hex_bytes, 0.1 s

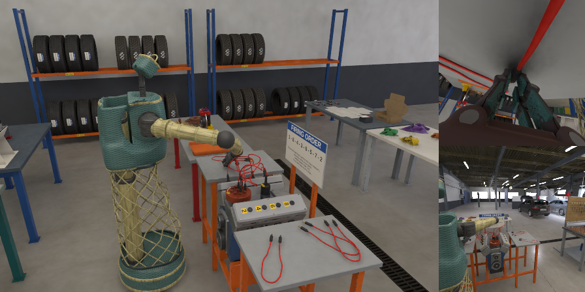R 43 1094 2388, -38 70 60, -84 1 -54, 15. Base. Camera 1128, 0 37 93, 100 1 0

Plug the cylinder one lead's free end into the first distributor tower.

7A281277481980F7C1FFF800800800
